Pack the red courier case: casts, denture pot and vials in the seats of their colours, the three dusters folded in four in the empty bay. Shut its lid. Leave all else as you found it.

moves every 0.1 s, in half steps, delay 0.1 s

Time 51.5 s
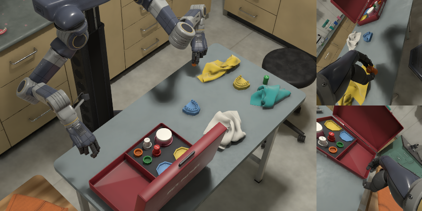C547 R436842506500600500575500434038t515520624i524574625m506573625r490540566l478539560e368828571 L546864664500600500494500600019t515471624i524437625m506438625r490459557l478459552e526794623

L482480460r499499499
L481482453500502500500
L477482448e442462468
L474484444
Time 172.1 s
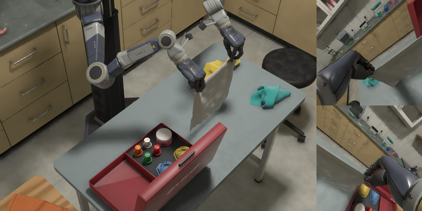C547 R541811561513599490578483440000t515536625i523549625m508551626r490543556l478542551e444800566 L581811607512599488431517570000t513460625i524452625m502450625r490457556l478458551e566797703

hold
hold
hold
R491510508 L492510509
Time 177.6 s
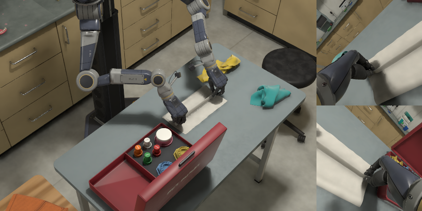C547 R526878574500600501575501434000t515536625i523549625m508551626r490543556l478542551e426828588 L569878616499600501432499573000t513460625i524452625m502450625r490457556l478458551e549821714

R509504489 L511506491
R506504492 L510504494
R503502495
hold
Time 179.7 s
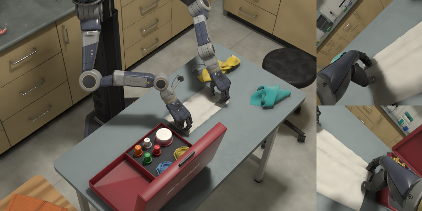C547 R529880571500600500575500434041t515519624i523574625m506575626r490540566l479539560e429827587 L572880614500600501432499573041t515481624i523425625m507425625r490459566l479461559e550821712

hold
hold
L497498500
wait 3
R498484501e504492489 L500484503
R498470501e504488486 L500470503
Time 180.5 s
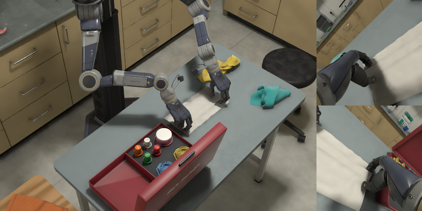C547 R529880571500600500575500434041t515519624i523574625m506575626r490540566l479539560e429827587 L572880613500600501432499573041t515481624i523425625m507425625r490459566l479461559e550821712

R498460501e504488486 L500460503
R497454500500498500500 L501454507e517482507
R490450498500484500500 L513446523e518480521
R482450497500470500500 L527438540e516480536
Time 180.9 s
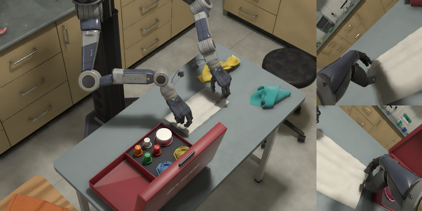C547 R528872571500600500576500435041t515519624i523574625m506575626r490540566l479539560e429824584 L573872614500600501432500573041t515481624i523425625m507425625r490459566l479461559e552818713

R476452497500462500500 L539434556e514478549
R472452495500462500500 L542434566500498500500e512474556
R473458497500462500500 L539444562e510476550
R479468497500464500500 L531458547e508480536
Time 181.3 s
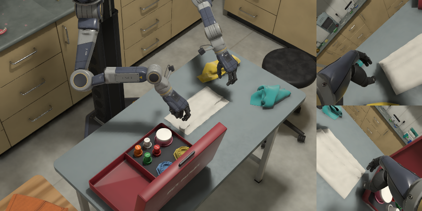C547 R524861570500600500590500456041t515519624i523574625m506575626r490540566l479539560e421818578 L580858625500600500431500573041t515481624i523425625m507425625r490459566l479461559e555814723

R487484498500478500500 L517476525
hold
L498500501
R500498500 L498500501
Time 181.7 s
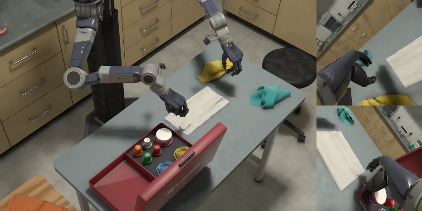C547 R521857570500600500596500472041t515519624i523574625m506575626r490540566l479539560e417814575 L585852632500600500431500573041t515481624i523425625m507425625r490459566l479461559e556811729

R498498501500502500500t500501500m500499500 L497500500t500498500i500502500m500502500
R503506503498512494500t500506499i500497500m500497499r500500499l500500499 L489510491493500495500t500495499i500501500r500500499
R507516505494522487500t500502500r500500501l501500500 L480522480489500491500t500497500i500502500m500503500r500501500
R511522506491528484500t500505499m500497499r500499500l500500499 L469532471488500489500t500496500
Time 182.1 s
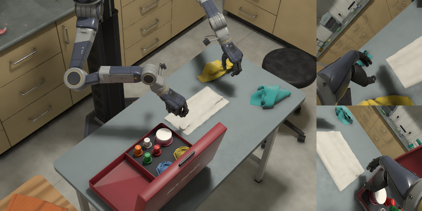C547 R522858570502600499595498468038t515521624i523574625m506574625r490540566l478539560e417815576 L584853631501600499431502573038t515479624i523426625m507427625r490459566l479461559e555812729

R515526505491530484500t499500500i500498500m500498500r500500501l501500500 L463538464487500488500t501492499i500504500m499504499r500500498l500500498
R518532505492528485500t500504500i500497500r500500499 L462544459487502488500t500499500i501500500m500501500r499500500l500501500e467540481
R518536505491528487500t500500501i500498500m500498501r500500501l500500501 L464548459488502486500t500495499i500503500m500504499r500500499l500500499e466536479
R515534505490528485500t500504500i500497500m500498500r500500499l499500500 L470548465488500486500t500503501m500501501r500500501l500500501e460538485
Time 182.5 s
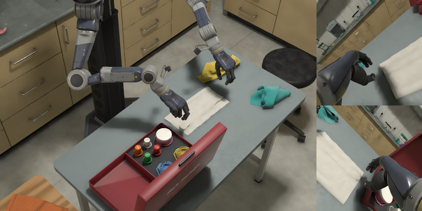C547 R525864570512599492585485449031t515524624i523570625m506571625r490540566l479539559e418826587 L577862622510599489432515572028t515473624i524429625m506430625r490460565l479461559e548821726

R510532505490526485500t500499500i501500500m500499500r500500501l500500501 L473542476488500489500t500498500i500502500m500501500
R501532504495516491500l501500500 L482538489492502494500t500503501m500499501
R500532503497506497500i500501500l501500500 L494534500
R500532500 L498534501
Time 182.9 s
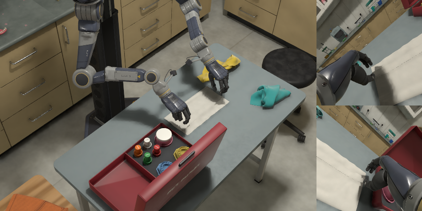C547 R528871571519597484573475437029t515525624i524569625m506569625r490540566l479539560e420835600 L573871616517597482434525571027t515473624i524431625m506431625r490460566l478461559e540828724

R498532501 L501532502
R497526500r500500499e498500501 L500526500
R497520500 L498518501
R498510501 L497510503
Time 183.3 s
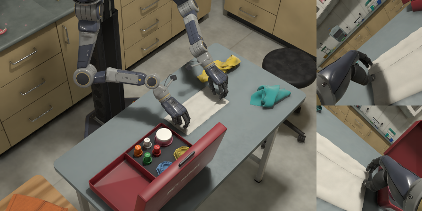C547 R528878571519597483573474436030t515524624i524569625m506569625r490540566l479539560e420836603 L573878616517597482435525571029t515475625i524431625m506431626r490460566l478461559e537830723

hold
hold
hold
R500500500t500501500i500499500 L502498499t500497499m500502499
R500500497t500506499i500497499m500497499r500500499l500500499 L505498496t500493499i500502500m500504499r500500499l501500499
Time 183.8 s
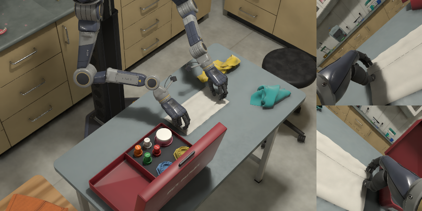C547 R528880571519597483573474436030t515524624i524569625m506569625r490540566l479539560e420836603 L573880616517597481435525571029t515475625i524431625m506431626r490460566l478461559e536830723

R503500495t500504500i500495500m500495500r500500501l499500500 L506500495t500495500i500504500m500505500r500500501l501500500
R506500495t500503500r500500501l500500501 L509502495i500508500m500504500r500500501
R507500496t500502501i500496501m500496501 L510502494t500498500i500504500m500504500
R506502495t500503500i500495500m500495500l501500500 L508500493t500497500i500504500m500505500
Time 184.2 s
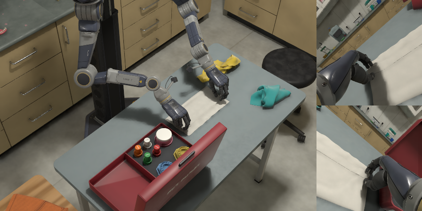C547 R529880570519597483573474436022t515528624i524565625m506565625r490540566l478539560e421835602 L574880615517597482435525571019t515470624i524435625m506436625r490460566l479461559e538830722

R503502495t500503500i500494500m500495500 L506500495t500497500i500504500
R502502496t500504500i500494500m500495500 L505500496t500497500i500504500m500505500
Rm500496500 Lt500496500i500505500m500504500
Rt500503501 Lt500496500
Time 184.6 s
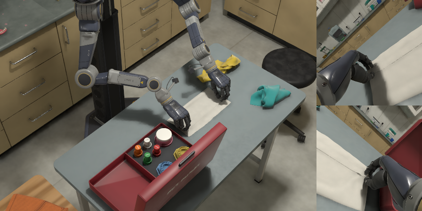C547 R531880569519597483573474436012t515532624i524558626m506560626r490540567l479539560e422835600 L576880614517597481435525571011t515467624i524441625m506440625r490460566l479461559e539829720

Rt500504500i500495499m500494499 Lt500496499m500503499r500500499
Rt500505500i500494500 Lt500489496i499505498m499507497r500500497l500500498
Rt500506500i500494500m500495500 Lt501483494i498507497m499510496
Ri500494499m500495500 Lt501483494r500500497l501500497
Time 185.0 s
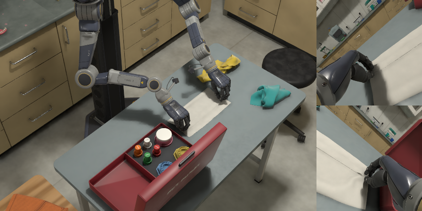C547 R531880568519597483573474436003t515536625i524553626m506555625r490540567l479539560e423835600 L576880614517597481435525571006t516464624i524445625m506442626r490460565l479461559e539829720

Rt500506500i500494498m500495500 Lr500500497
Rt500509499m500493499 Lt501492497i499504499m500504498r500500497l501500497
Rt500510497i498495498m500496498r500500499l500500499 Lr500500497
Rt501517494i496492497m499493496r500500497l500500498 Lt501492497m500505498r500500497l500500498
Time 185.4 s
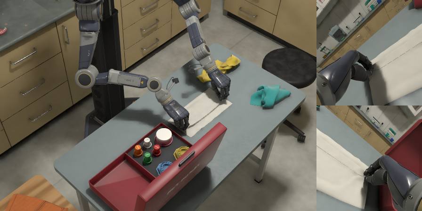C547 R531880569519597483573474436000t515538626i525550626m507551627r490540567l479539560e423835600 L576880614517597481435525571000t516456621i523447624m506448624r490460561l480461556e539829720

Rt502523491i495489496m498490494l500500497 Li499505498r500499497l500500498
Ri496488495r500500497 Lt501491497
Rr500500497l501501497 Li499506498l500499498
Rr500500497 Lr499499498
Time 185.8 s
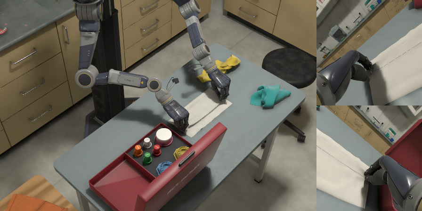C547 R531881568519597483573474436000t514543624i523547624m505547624r490540563l479539557e422835600 L576880614517597481435525571000t516456622i523447624m506448624r491460558l479461553e539829720

Rt503517493r500500497l501501498 Lm499506497
Ri497494498r500500497l500500498 Lt501490496r499499499l500499499
Rl500500498 Lr500498499
Rr500501497l500500498 Ll500499500
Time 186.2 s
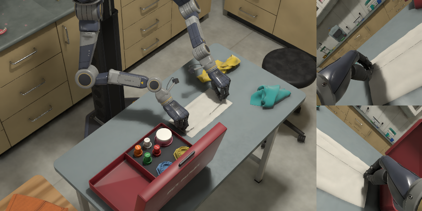C547 R531881568519597483573474436000t514544624i524546624m505548624r490540559l479540554e422835601 L576880614517597481435525571000t516455622i523447625m505450623r490459556l478459551e539829720

Rl500501498 Ll500499500
hold
Rr499501499l500501499
Rl500501499
Rr499502499
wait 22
R500488500 L501490502e510492499
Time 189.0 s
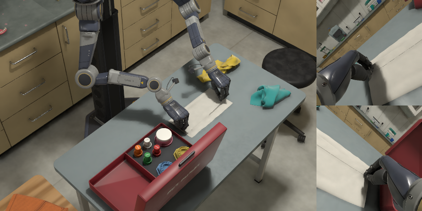C547 R531881568519597483573474436000t514545624i524547625m505548624r490543556l478542551e422835601 L576880614517597481435525571000t516455622i523447625m505451623r490457556l478458551e539829720

R502478499 L503478500e516490500
R502472499 L503474497e514490498
R502474499 L502474496e513492497
R502484499 L500484500e509494498
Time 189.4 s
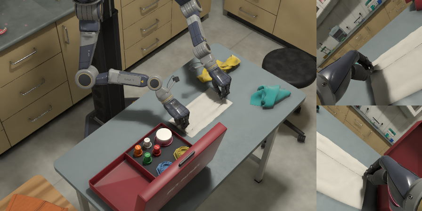C547 R531877568519597483573474436000t514545624i524547625m505548624r490543556l478542551e423834599 L577877613517597482435525571000t516454622i523447625m505452622r490457556l478458551e541828720

Rt501501499i499502500m501501500r500499503l501499503 L498494501i499507497
Rr500498505l501498505
Rt502509497i498498499m501497498r500499505
Rt503517493i498493497m500493496r500500501l500500501
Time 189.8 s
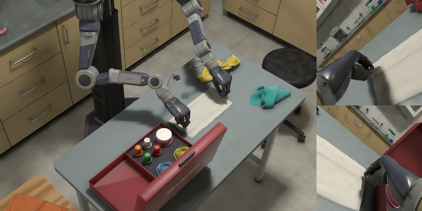C547 R532875568519597483573474436000t514543624i524549625m505549625r490541559l479541553e423834598 L577875613517597482435525571000t516454622i523447625m505452622r490457556l478458551e542827720

R499500498503500503500r500501498l500501498 Lt500492497
R505498490511500512500t502514495i498494497m499494497 L494496502t500497499i499503499m500498501r500501502l500501501
R515496481518500521500t502514495r500501497l500501498 L491494505t499506501i500497500m501491502r500501504l501502506
R523496477522500526500i498493497l500501498 L490494506t499515502i500489501m501485503r500502508
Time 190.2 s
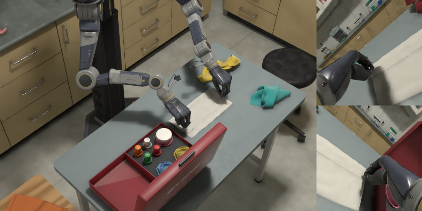C547 R532875567515598486574479435000t515545624i524549625m506549624r490542559l478541553e425832594 L577875613517597481435525571000t516455622i523447625m505452622r490457556l478458551e542827720

R526496475522500526500t502514494r500501498 L488492508t499511502i500494500m501490502r500501505
R526504478520500523500t502513495i498493498 L485490510t499515501i500488500m500487501l500500502
R524512479519500518500t502512495i497494498 L485492510t500506500i500496500m500495500r500500502l500500502
R518516481519500518500t501510496i498495498m501495498 L487492509t500512500i500489500m500489500
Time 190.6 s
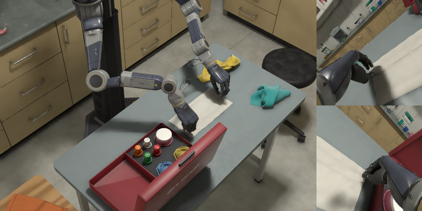C547 R537876562496600502575504434000t515546624i524550625m505549625r490543557l478542552e439822582 L574873615517597481435525571016t515468624i523438625m506438625r490459563l479460557e540828722

R515514484516500518500t501508497m501496498r500500501l501499501e556462482 L491494508i500491500m500492500r500500502
R509508492509500511500 Li500493500r500500502l500500501
Ri498496498r500499501
Rl500500501 Ll500501501
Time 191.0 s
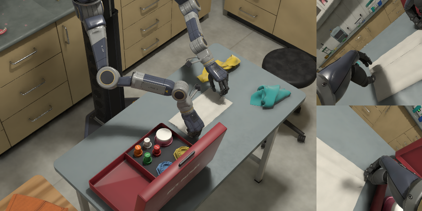C547 R540879559484598514573521436000t515545624i524550625m507550625r490543558l479541552e450815578 L573872616517597481435525571038t515479624i523426625m506427625r490459565l478460559e539828724

Ri498495498
Rt501511496i498494498m499495498
hold
Rt501510496
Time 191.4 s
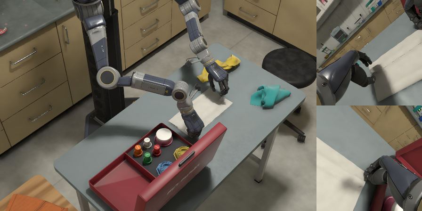C547 R540879559484598514574521436000t515546624i524550625m506550625r490542558l478541553e450815579 L572872616517597482435525571039t515480624i524426625m506426625r490459566l478461560e539828724

Rt501508497i498495498 Ll501500500
Rm500496498
hold
Rt501509497
hold
hold
Rt501508497r500500501
hold
hold
Rt501509497i499495498
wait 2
Rt501508497
Ri498496498
hold
R497496503 L497498500500498500500
R495484507497500497500t501503498i499499499m500500499r500500502l500500502 L493498501504496505500
